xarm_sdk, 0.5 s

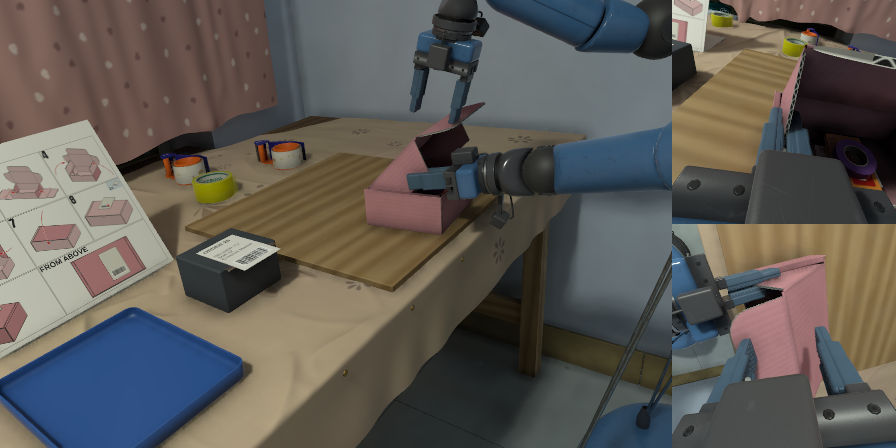R 489 106 224, 25 4 -97, 95 17 26, 62. L 500 156 109, 97 18 -16, 18 -98 0, 6. Base. Camera -15 880 434, 65 -64 -41, -73 -67 -11
right.set_servo_cartesian([489.4, 106.4, 223.9, 165.2, 0.2, 100.3])
right.set_gripper_position(564)
left.set_servo_cartesian([500.2, 156.2, 109.4, -179.2, -80.7, 9.5])
left.set_gripper_position(57)
base.move(0.0, 0.0, 0.0)

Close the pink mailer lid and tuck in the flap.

right.set_servo_cartesian([498.0, 107.9, 179.0, 167.6, 0.3, 99.9])
right.set_gripper_position(565)
left.set_servo_cartesian([500.9, 156.3, 110.4, -179.5, -80.5, 9.9])
left.set_gripper_position(2)
base.move(-0.1, -0.1, 0.0)
